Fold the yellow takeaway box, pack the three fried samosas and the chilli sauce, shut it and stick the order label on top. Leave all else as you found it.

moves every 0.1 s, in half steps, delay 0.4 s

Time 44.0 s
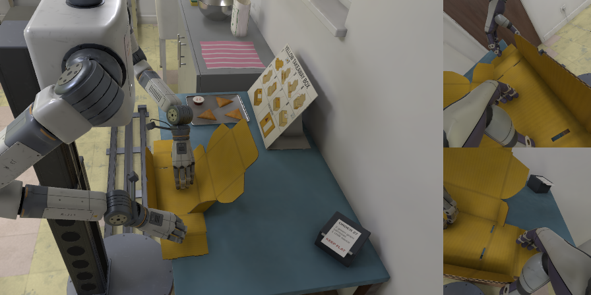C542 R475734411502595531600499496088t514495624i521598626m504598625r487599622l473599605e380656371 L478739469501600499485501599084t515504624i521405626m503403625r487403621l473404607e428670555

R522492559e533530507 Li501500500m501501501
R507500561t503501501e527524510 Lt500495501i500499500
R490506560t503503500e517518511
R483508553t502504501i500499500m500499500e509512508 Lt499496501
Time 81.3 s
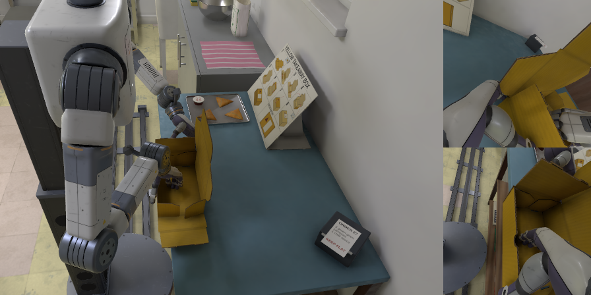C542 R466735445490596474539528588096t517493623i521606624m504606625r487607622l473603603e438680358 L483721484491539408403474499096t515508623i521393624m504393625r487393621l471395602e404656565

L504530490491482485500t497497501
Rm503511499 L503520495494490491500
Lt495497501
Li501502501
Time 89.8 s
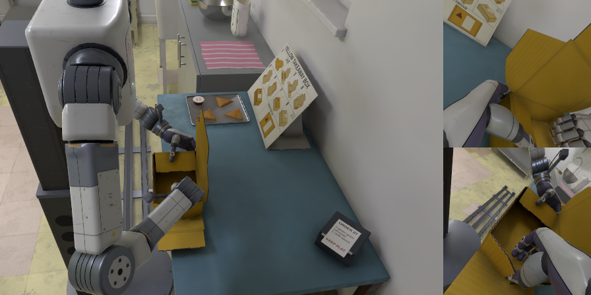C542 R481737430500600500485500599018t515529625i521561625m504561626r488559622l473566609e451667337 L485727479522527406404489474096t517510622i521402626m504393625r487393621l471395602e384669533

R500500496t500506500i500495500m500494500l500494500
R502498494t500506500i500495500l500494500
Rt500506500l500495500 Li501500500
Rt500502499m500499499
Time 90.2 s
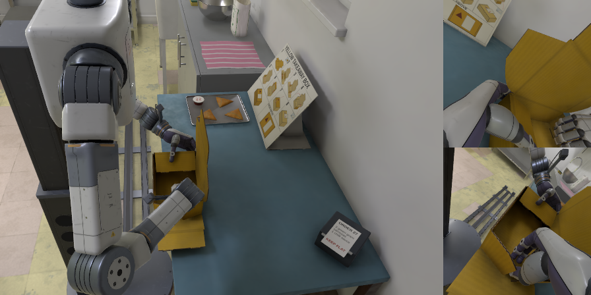C542 R481737429500600500485500599006t515535625i521556626m504555626r487552622l472560609e451666337 L485727479522527406404489474096t517510622i521403626m504393625r487393621l471395602e384669533

Rt501511496i500493497m500497498
Rt502520491i499488495m500494497
Rt504528487i499484493m501492497 Li500501500
Rt503519492i499489495m501496498
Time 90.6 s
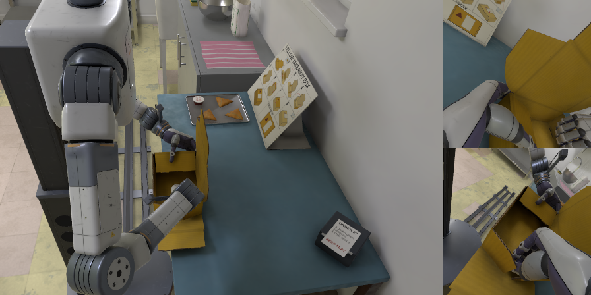C542 R482736428500600500485500599000t515540625i521552626m504551625r488551622l472553609e451666336 L485727479522527406404489474096t517510622i521403626m504393625r487393621l471395602e384669533

Rt502508497i501493497m500499499
Rt501500500i504497499m499501500 Li500501501
hold
Rt500500499 Li499502501
hold
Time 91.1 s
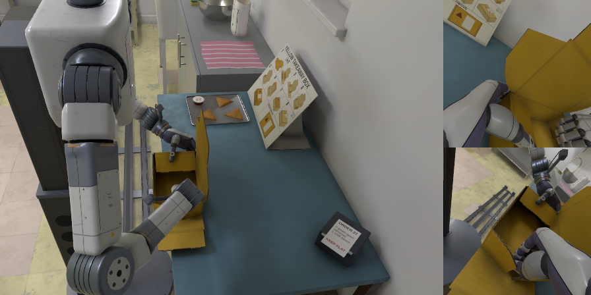C542 R482736428500600500485500599000t514544623i519552626m505549625r488551622l472553609e451666336 L485727479522527406404489474096t517510622i521404626m504393625r487393621l471395602e384669533

hold
Rm501499500 Li500502500
Li500501500
hold
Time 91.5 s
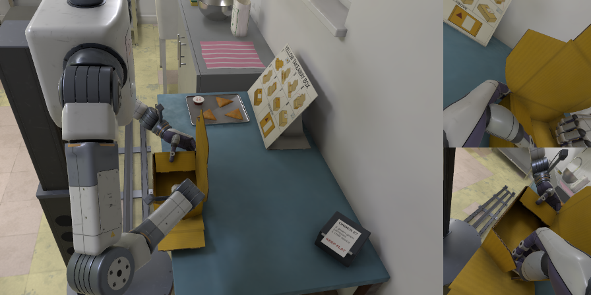C542 R482736428500600500485500599000t514542623i522552626m504550625r488551622l472553609e451666336 L486727479522527406404489474096t517510622i520402626m504393625r487393621l471395602e384669533

Li500501500
Li501501500
R497500501
Rt501503500 Li501502501
hold
Li500502501
Li500500499
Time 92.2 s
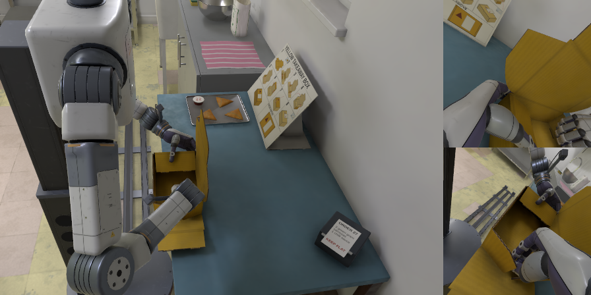C542 R481736428500600500485500599000t514541623i522551625m504549625r488551622l472553609e451666336 L485727479522527406404489474096t517510622i521403626m504393625r487393621l471395602e384669533

Li500499499
R500502500
R500508500 Li500500501
R502514501 Li500502501
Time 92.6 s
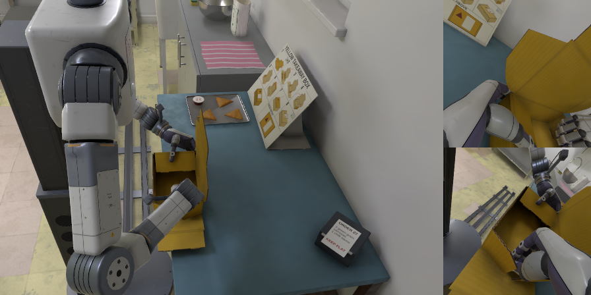C542 R481736429500600500485500599000t515542624i522552626m504550625r488551622l472553609e451666336 L486727479522527406404489474096t517510622i521402626m504393625r487393621l471395602e384669533

R502516501
R500516500 Li500501500
R498518499i499497499
R498520499t501512495i499491497m500497498
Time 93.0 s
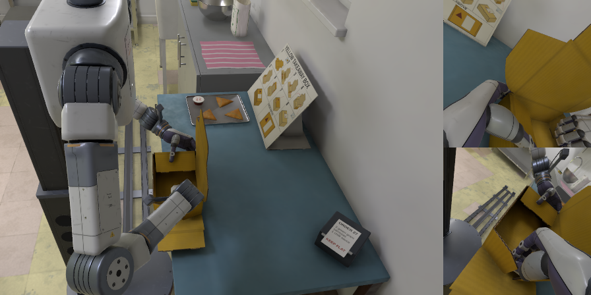C542 R481738428500600500485500599000t515542624i522552626m504550625r488551622l472553609e451666337 L485727479522527406404489474096t517510622i521400626m504393625r487393621l471395602e384669533

Rt503523489i498486494m500494496
R499520497t504529486i498483492m500493496
Rt504526488i498486494m500492497r500496500l500496500 Li499500500
Rt505525488i498486494m501494497r500500499l500500499
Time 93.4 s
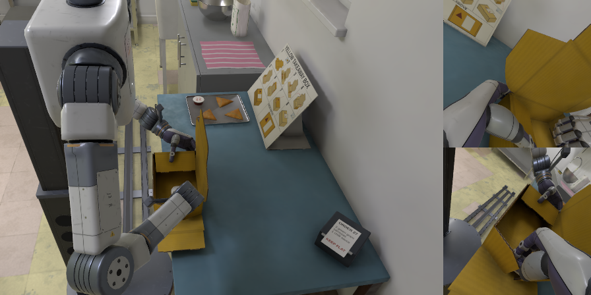C542 R481739429500600501485499599000t515542623i521551625m504549625r488551622l472553609e451667337 L485727479522527406404489474096t517509622i521401626m504393625r487393621l471395602e384669533

Rt506525487i499486493l500501500 Lt495499500
R503524495t507526487i500485493 Li500501500
R497528493m501493496
R496528491i497487493
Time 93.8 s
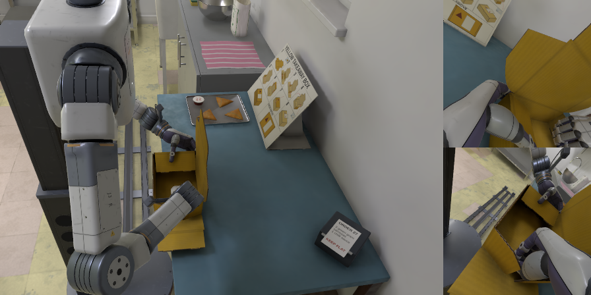C542 R481739429499600501484499599000t512545623i519548625m503549624r487549622l472551609e451667337 L485727479522527406404489474096t517509623i520400626m504393625r487393621l471395602e384669533

Li501502501
Lt497500500
Lt495500500
Lt495499500i500501500
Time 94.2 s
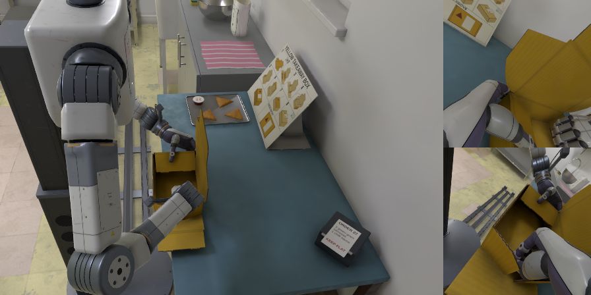C542 R481739430500600502485498599000t513546622i521547624m505549624r488551621l472553610e451667337 L485727479522527406404489474096t517509623i520401626m504393625r487393621l471395602e384669533

hold
R498532492 Li500500499
R498534492
Li500501500
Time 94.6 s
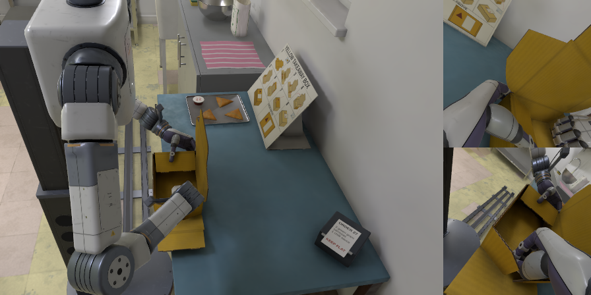C542 R482739430500600502485499599000t513546622i522547624m505549624r488551621l472553610e451667337 L485727480522527406404489474096t518510623i521401626m504393625r487393621l471395602e384669533

Li500502501
Li500503501
Li500504501
Lt497499500
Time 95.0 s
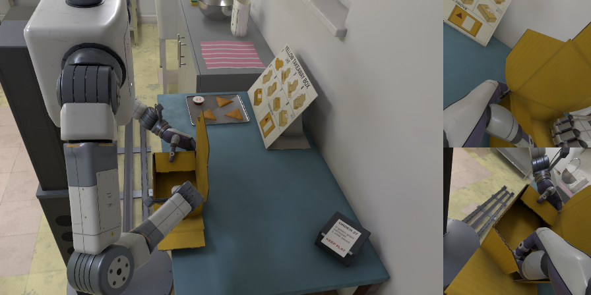C542 R482739430500600502485498599000t513546622i522547624m505549624r488551621l472553610e451667338 L485727479522527406404489474096t517509623i521401626m504393625r487393621l471395602e384669533

R498536489 Lt495498500i500503501
R498538489
R498540489 Li500503501
Lt497498500i500502501
Lt495498500i500501500
Li500501500
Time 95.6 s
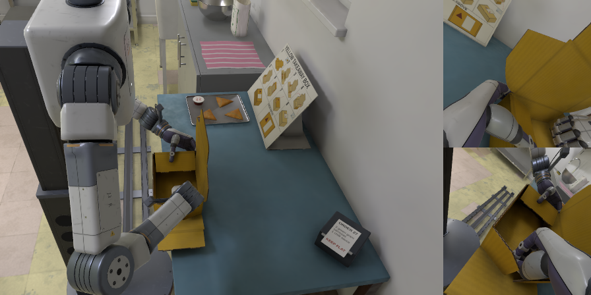C542 R482739430500600502485498599000t513546622i522547624m505549624r488551621l472553610e451667337 L485727480522527406404489474096t517509623i521403626m504393625r487393621l471395602e384669533

Li500501500
Li500499499
R498534489 Li500498499
R498516489 Li501496499
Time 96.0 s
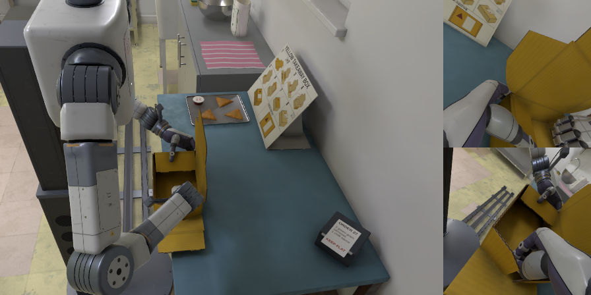C542 R482739430500600502485498599000t513546622i522547624m505549624r488551621l472553610e451667337 L485727480523527406404489474096t518510623i521401626m504393625r487393621l471395602e384669533

R496492491 Li501495498
R495460492 Li501495498
R495430497 Li500495498
R493420493 Lt495497500i500495498
R489422488 Li500494498
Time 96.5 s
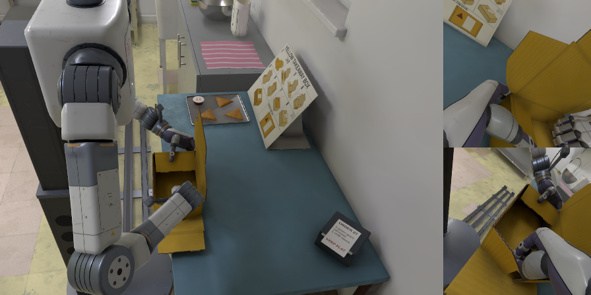C542 R481739429500600500485500599000t513548622i522549625m505551625r488551621l472553610e451667337 L485727480522527406404489474096t518510623i521399626m504393625r487393621l471395602e384669533

R482426477
R476438471 Lt498498500i501495498
R484462480t505519490i497487494m500492496 Lt496498500
Rt503511495i498492497m499495498
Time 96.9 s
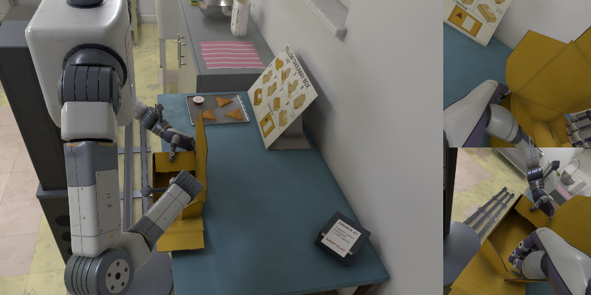C542 R480723427500600500485500599000t513548622i522549625m505551625r488551621l472553610e452661331 L485727479522527406404489474096t517510623i521396625m504393625r487393621l471395602e384669533

Rt501502498i499497499m499498499 Lt496498500i500498499
R502502501t501496500i499500500m499500500 Lt495498500i500498499
Rt501497500i500499500
R501500484509504501500t500494501i501503501m499504501r500504501l500503501
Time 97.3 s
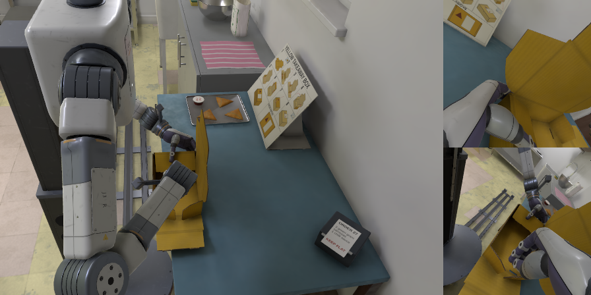C542 R476714423500600500485500599000t514548622i523550625m504551625r488551621l472553610e452655326 L485727479522527406404489474096t517509623i521394624m504393625r487393621l471395602e384669533

R505498463521510501500t500482503i502516503m498517503r499513502l498514502
R508494446529514502500t500470502i501530501m498527502r500524501l499525501
R510494440534516502500t501469500i500531500m500526500r500526500l500524500e489400443
R511496441532518501500t501480499i499521498m502516498r501518499l501517499e482416458 Li501496499
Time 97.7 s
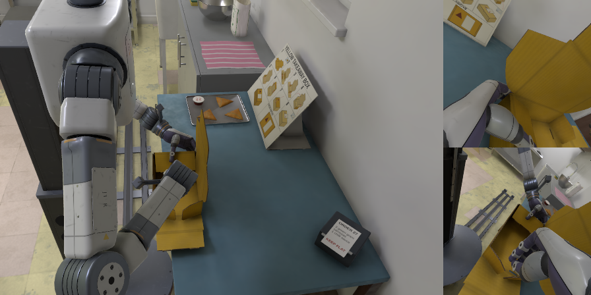C542 R477714423500600502486498599000t513543622i523551626m503551625r488552621l472554610e451653324 L485727479522527406404489474096t517510623i521395624m504393625r487393621l471395602e384669533

R511498448528518501500i498510497m502510498r500510499l502511498e471444475 Lt497498500
R511500453528516501500r500506499e455472488
R511512448531514500500i499501499m501503500e425506502 Li500499500
R513522442534514498500t501500501i499500500r500502500 Lt497498501i500502501
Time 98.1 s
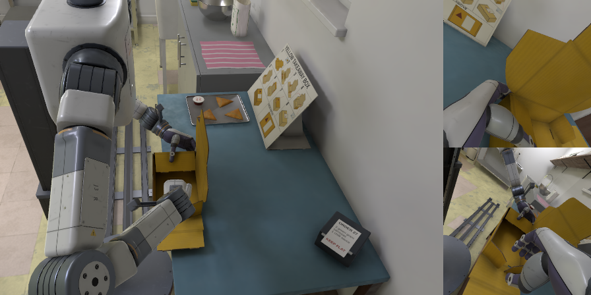C542 R478713412500597524497476597054t514511624i523581627m502580626r487579622l471580611e449634313 L485727479522527406404489474096t517510623i521395624m504393625r487393621l471395602e384669533

R513530438535514496500 Lt495498500i499503501
R512534439534514495500
R513536442534514495500
R511538453531512496500e459574554 Lt497498500
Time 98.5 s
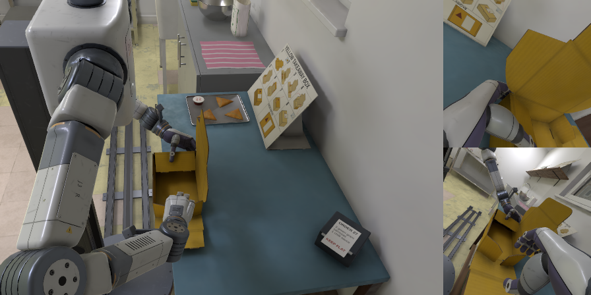C542 R481714401503590544507456589061t514508624i521585625m504585626r487585621l473587609e435633313 L485727479522527406404489474096t518510623i522392623m504393625r487393621l471395602e384669533

R507544474524506499500e479570553 Lt496498500
R502546497515502498500e499560542
R500542512510500499500
R499534516507500500500 Lt495498500
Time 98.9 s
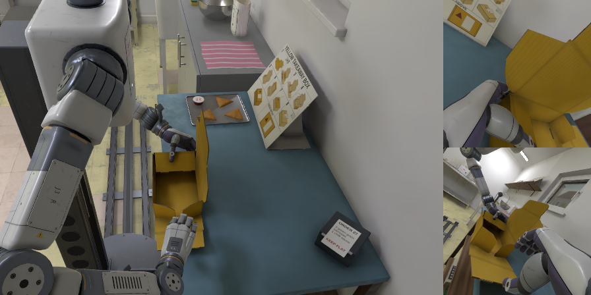C542 R484721390512576564513435575060t515509625i521584626m504585626r487585622l473587609e422646322 L485727479522527406404489474096t517510622i521394624m504393625r487393621l471395602e384669533

R498520522
R497508527 Lt496498500
R496502528
R497496527 Lt495498500
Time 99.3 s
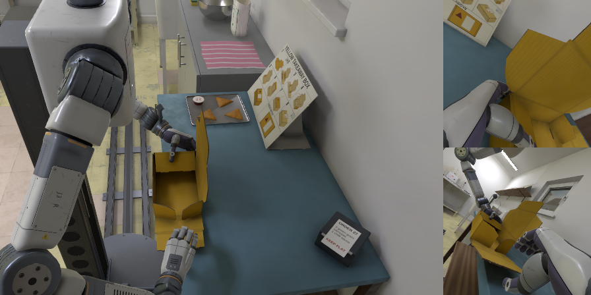C542 R485729391514570571513428568060t515509625i521584626m504585626r487585622l473587609e422657330 L485727479522527406404489474096t517510622i521394624m504393625r487393621l471395602e384669533

R498486522497500501500 Lt497498500
R498478518494500501500 Lt495498500
R498470518493498500500
R497466519493498500500t500501500e501472477
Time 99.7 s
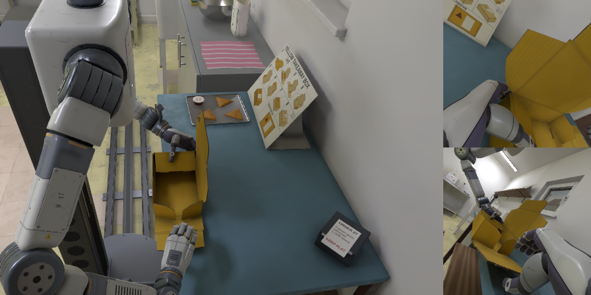C542 R484730396514569571513428568060t515509625i521584626m504585626r487585622l473587609e422659332 L485727479522527406404489474096t517510622i521394624m504393625r487393621l471395602e384669533

R498466522492496502500
R498464525489496502500 Lt496498500
R498464529489494502500 Lt497498500i501500500
R497468527490494501500 Lt495498500
